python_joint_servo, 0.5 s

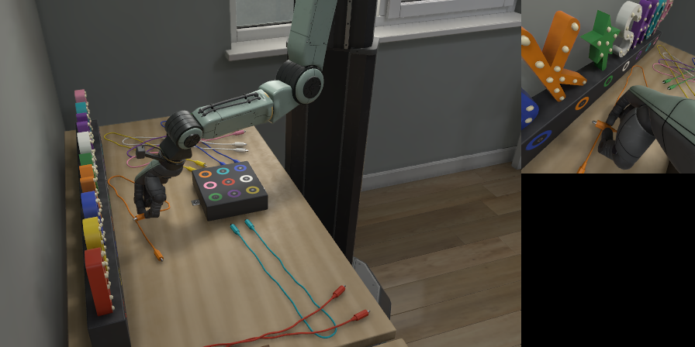R joints 39 5 86 -20 -73 101, 453 -360 53, 47 2 -88, -57 -76 -32, 0, tips 23 42 128, 25 67 130, 8 55 75, -14 52 67. Torso joints 790. Base. Camera 1377 190 840, -81 -22 -53, -26 97 -1
arm.servo_j([0.678, 0.087, 1.496, -0.341, -1.281, 1.761])
arm.gripper.move(0.000)
arm.move_thumb(0.023, 0.042, 0.128)
arm.move_index(0.025, 0.067, 0.130)
arm.move_middle(0.008, 0.055, 0.075)
arm.move_ring(-0.014, 0.052, 0.067)
torso.move(0.790)
base.move(0.000, 0.000, 0.000)

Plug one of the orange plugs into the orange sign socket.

arm.servo_j([0.660, 0.234, 1.313, -0.378, -1.424, 2.082])
arm.move_thumb(0.026, 0.058, 0.120)
arm.move_index(0.028, 0.053, 0.122)
